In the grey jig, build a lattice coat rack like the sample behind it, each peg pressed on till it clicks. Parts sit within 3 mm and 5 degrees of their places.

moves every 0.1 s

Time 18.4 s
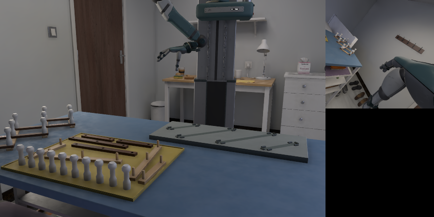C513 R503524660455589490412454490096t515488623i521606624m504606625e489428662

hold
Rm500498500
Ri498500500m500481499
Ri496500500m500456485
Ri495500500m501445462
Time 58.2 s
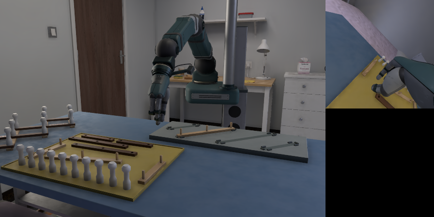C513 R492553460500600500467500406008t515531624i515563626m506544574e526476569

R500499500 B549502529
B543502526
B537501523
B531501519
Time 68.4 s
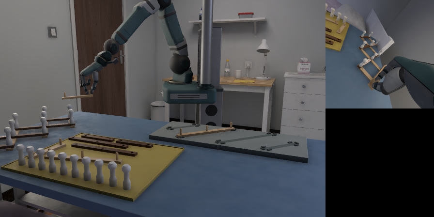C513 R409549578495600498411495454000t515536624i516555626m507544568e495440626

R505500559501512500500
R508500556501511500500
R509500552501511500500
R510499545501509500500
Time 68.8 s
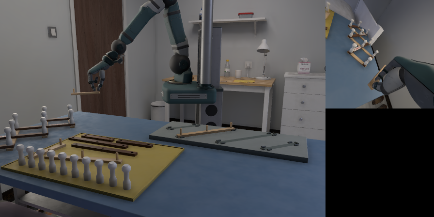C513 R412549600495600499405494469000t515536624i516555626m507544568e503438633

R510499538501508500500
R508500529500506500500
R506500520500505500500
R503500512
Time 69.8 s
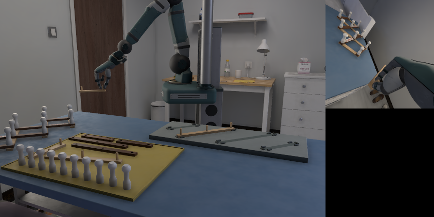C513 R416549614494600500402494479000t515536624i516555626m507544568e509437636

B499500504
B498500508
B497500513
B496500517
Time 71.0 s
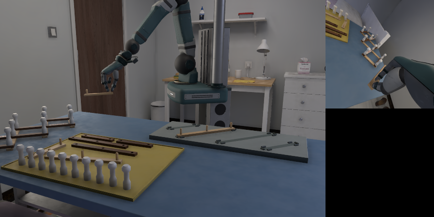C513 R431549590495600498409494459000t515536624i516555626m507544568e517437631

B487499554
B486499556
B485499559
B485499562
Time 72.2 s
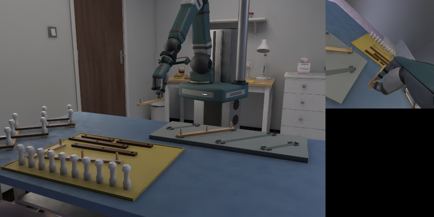C513 R496549546496600496448494415000t515536624i516555626m507544568e543437629

B479498584
B479498586
B478498586
B478498588
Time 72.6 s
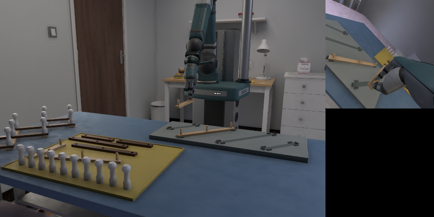C513 R528549541498600495470494405000t515536624i516555626m507544568e554437633

B478498589
B478498590
B478498589
B478498590
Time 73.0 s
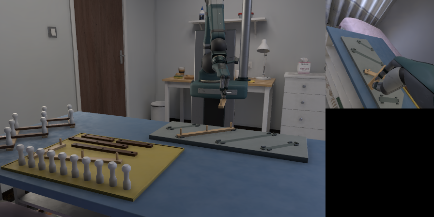C513 R563549544499600494496494400000t515536624i516555626m507544568e564437639

B478498590
B478498590
B478498590
B478498589
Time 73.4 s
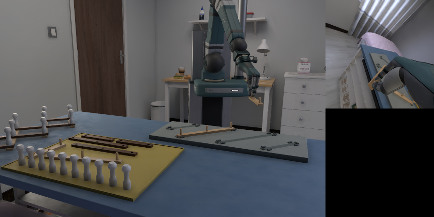C513 R596549556501600494523494403000t515536624i516555626m507544568e572437648

B478498588
B479497587
B479497586
B480498583
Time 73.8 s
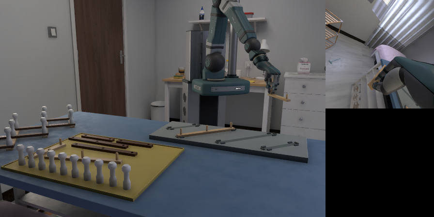C513 R625549576502600495547494412000t515536624i516555626m507544568e577437659

B480498580
B480498580
B480498579
B481498576
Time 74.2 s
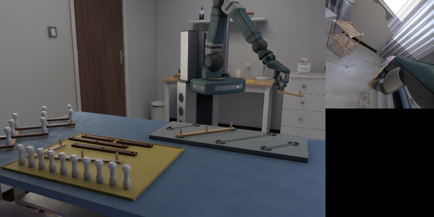C513 R645549601503600495567494426000t515536624i516555626m507544568e579437670

B482498574
B483498572
B484498569
B484498566
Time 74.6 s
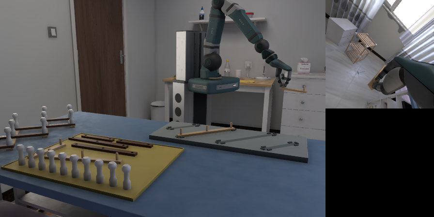C513 R658549626504600496581494442000t515536624i516555626m507544568e578437679

B484498564
B485498560
B486498557
R500500499 B488498553
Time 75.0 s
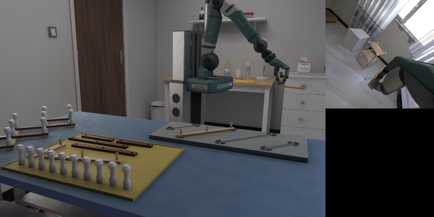C513 R664549649505600497590494457000t515536624i516555626m507544568e576437687

B488498549
B489498547
B490498543
B491498539
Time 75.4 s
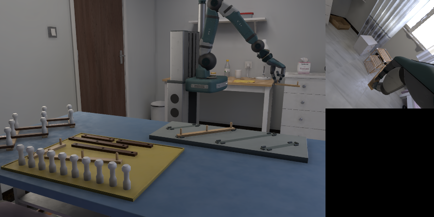C513 R666549667505600498595494470000t515536624i516555626m507544568e574437693

B492498535
B493498531
B494498527
B495498523
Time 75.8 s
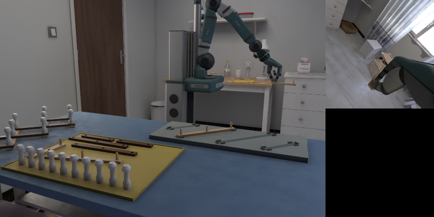C513 R666549679505600498598494479000t515536624i516555626m507544568e572437697

B496498519
B497498515
R500500499 B498498511
B499498507
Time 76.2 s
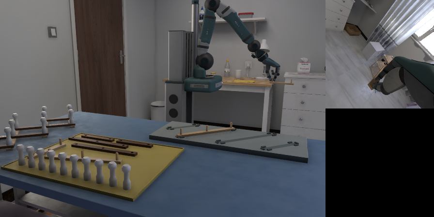C513 R665549685506600498598494483000t515536624i516555626m507544568e571437698

hold
hold
hold
R499500490500503500500 B500500500
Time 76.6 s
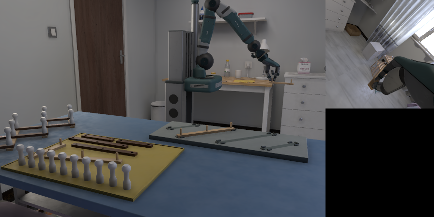C513 R665549685505600498598494484000t515536624i516555626m507544568e571437698

R498500478500506500500
R497500467500509500500
R495500460500511500500
R491500452500513500500
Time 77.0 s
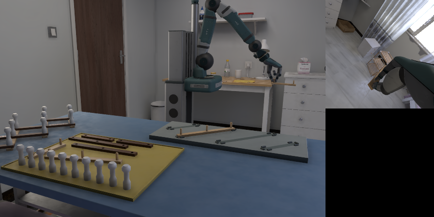C513 R664549674505600498596494472000t515536624i516555626m507544568e572437697

R487500446499514500500
R483500443499515500500
R480500442499515500500
R477500443499516500500
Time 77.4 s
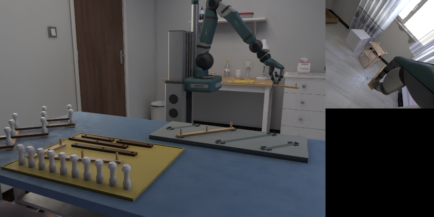C513 R658549652505600497588494453000t515536624i516555626m507544568e572437694

R474500444499516500500
R470500445499515500500
R467500447499515500500
R464500449499515500500
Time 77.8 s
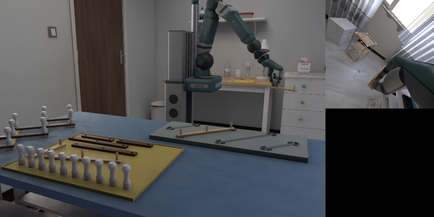C513 R648549630505600496575494435000t515536624i516555626m507544568e573438690

R461500450499515500500
R458500453500515501500
R456500455500515501500
R453500457499515500500
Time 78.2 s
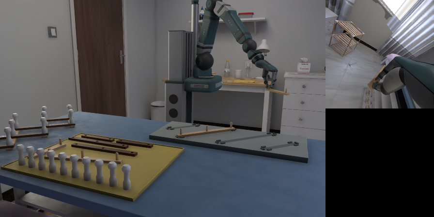C513 R632549611503600496559495420000t515536624i516555626m507544568e571438687

R451499460499515500500
R449499463499515500500
R448500466499514501500
R446500468499514501500
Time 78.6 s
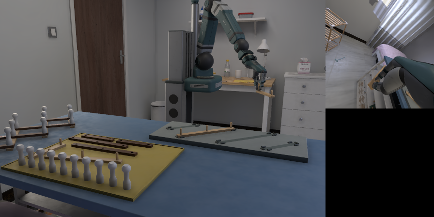C513 R612549597503600494541494409000t515536624i516555626m507544568e569438683

R444500471500515501500
R442500474500515500500
R441500477499514501500
R441499481499514501500
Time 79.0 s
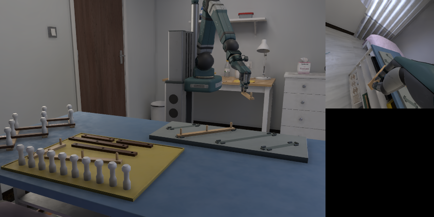C513 R590549586501600494521494402000t515536624i516555626m507544568e566439680

R441499484499514501500
R441500487499514500500
R443500490500513501500
R450500493500511501500
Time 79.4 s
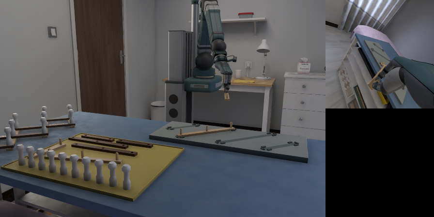C513 R568549580500600494502494400000t515536624i516555626m507544568e562439678

R458500496500509501500
R467500498499507501500
R475500499499505501500
R485500500500503500500
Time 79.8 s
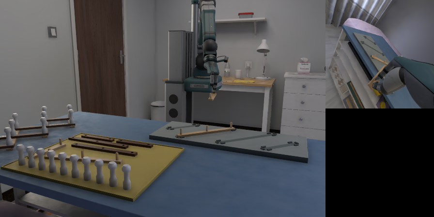C513 R554549579499600493491493401000t515536624i516555626m507544568e559439677

hold
hold
hold
hold
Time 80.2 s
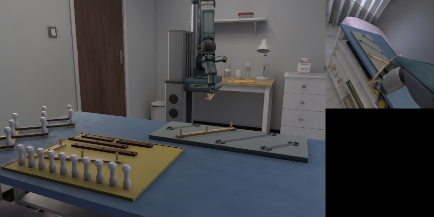C513 R553549579499600493490493401000t515536624i516555626m507544568e559439677

hold
R500500500500500500500 B504500496
B516500485
B530499474
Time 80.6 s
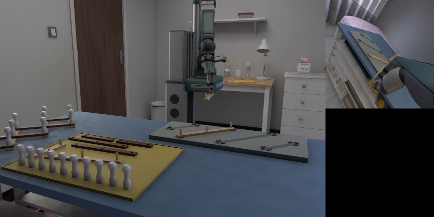C513 R551549578499600493486493401000t515536624i516555626m507544568e561439676

R501500499 B537499471
B532500478
B517500489
R499500501 B506500496
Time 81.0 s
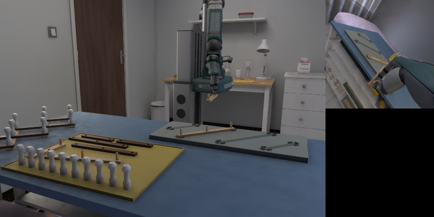C513 R555549573498600494481494402000t515536624i516555626m507544568e570439670

B506500496
B513500492
B521500489
B527500487
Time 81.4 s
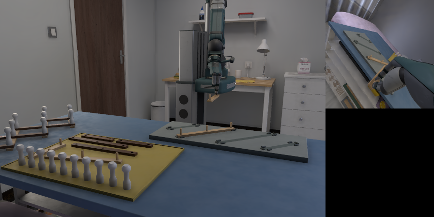C513 R557549570498600494479493403000t515536624i516555626m507544568e574439667

B533500486
B538500484
B544500481
B548499478
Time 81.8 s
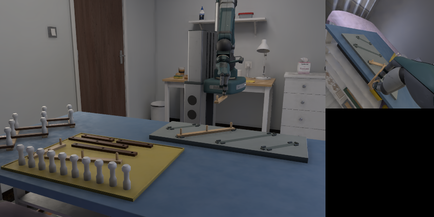C513 R565549562498600494474493404000t515536624i516555626m507544568e586439659

B554499475
B558499473
B562499472
B565498470
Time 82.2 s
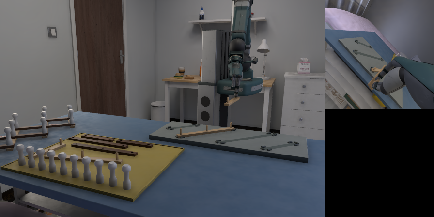C513 R576549550498600494466493406000t515536624i516555626m507544568e603439645

R499500500 B568498468
B571498468
B573498468
B575498466
